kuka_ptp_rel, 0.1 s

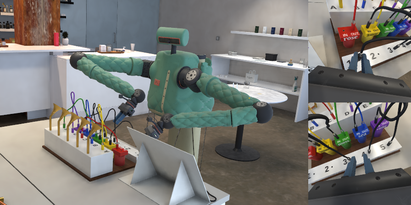R joints 99 14 -110 129 -130 98 -52, 590 81 155, 68 -13 -72, -18 -98 1, 23. L joints 35 82 -55 135 -140 34 -140, 630 334 106, 69 -39 -61, -50 -87 0, 12. Torso joints 612. Base. Camera 1754 1641 780, -66 -71 -25, -74 67 6

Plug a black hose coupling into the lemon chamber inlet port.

L: GRIP(0.0)
